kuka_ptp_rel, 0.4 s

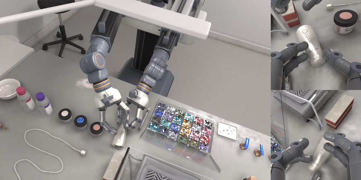R joints -14 88 247 37 -57 54, 792 142 98, 38 62 -68, 67 -70 -26, 26, tips 0 -21 146, 12 22 147, -12 22 147. L joints 0 75 76 24 -20 49, 735 138 29, 83 -14 -54, -28 -94 -20, 26, tips 0 22 145, 12 -21 147, -12 -21 147. Torso joints 536. Camera 1115 270 730, -62 -17 -77, -38 92 10

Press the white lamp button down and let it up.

R: PTP_REL {A1 -0.84, A2 -2.12, A3 11.6, A4 0.47, A5 2.19, A6 -0.76}
R: GRIP(16.0)
R: SET_thumb({thumb_x 0.0, thumb_y 2.2, thumb_z -1.8})
R: SET_index({index_x 0.0, index_y -0.2, index_z -1.1})
R: SET_middle({middle_x 0.0, middle_y -0.2, middle_z -1.1})
L: PTP_REL {A1 -0.06, A2 -0.25, A3 2.5, A4 0.13, A5 0.25, A6 -0.13}
L: GRIP(17.7)
L: SET_thumb({thumb_x 0.0, thumb_y -0.7, thumb_z -1.1})
L: SET_index({index_x 0.0, index_y -0.4, index_z -1.1})
L: SET_middle({middle_x 0.0, middle_y -0.5, middle_z -1.1})
